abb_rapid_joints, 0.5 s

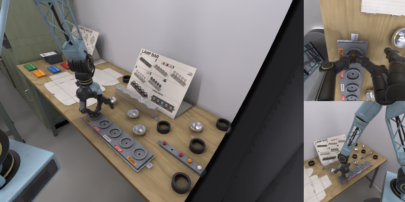R joints 4 26 6 133 -12 19 39, 535 7 905, 4 -2 -100, 90 -43 5, 0, tips 0 -12 174, 30 95 176, 0 9 176, -30 95 176. Torso joints 527. Camera -55 -470 1487, 79 22 -58, 30 -95 4
MoveAbsJ [3.6,26.2,5.9,132.9,-12.2,19.1,38.8], vmax, fine, tool0;
g_MoveTo 0.0;
Set_thumb [0.0,-11.6,173.5];
Set_index [30.3,94.7,176.4];
Set_middle [0.0,8.6,175.9];
Set_ring [-30.3,94.9,175.9];
Set_torso [527.2];

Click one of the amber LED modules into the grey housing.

MoveAbsJ [3.3,27.5,5.6,132.8,-12.4,18.1,39.0], vmax, fine, tool0;
Set_thumb [0.0,-11.9,174.7];
Set_index [30.3,106.2,170.6];
Set_middle [0.0,4.1,174.9];
Set_ring [-30.3,106.4,170.7];
